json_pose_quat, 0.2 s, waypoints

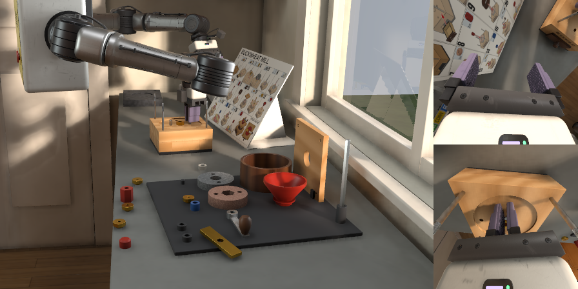R 419 -76 92, 0 0 -100, 18 -98 0, 9. L 562 165 201, 12 -46 -88, -96 -26 0, 94. Base. Camera -142 -1784 563, 34 89 -30, 94 -35 2
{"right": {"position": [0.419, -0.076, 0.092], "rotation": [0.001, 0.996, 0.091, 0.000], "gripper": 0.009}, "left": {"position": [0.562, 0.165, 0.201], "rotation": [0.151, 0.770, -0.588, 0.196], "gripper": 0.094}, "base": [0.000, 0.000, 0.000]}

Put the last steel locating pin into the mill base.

{"right": {"position": [0.419, -0.076, 0.090], "rotation": [0.002, 0.996, 0.092, 0.000], "gripper": 0.000}, "left": {"position": [0.562, 0.164, 0.201]}}
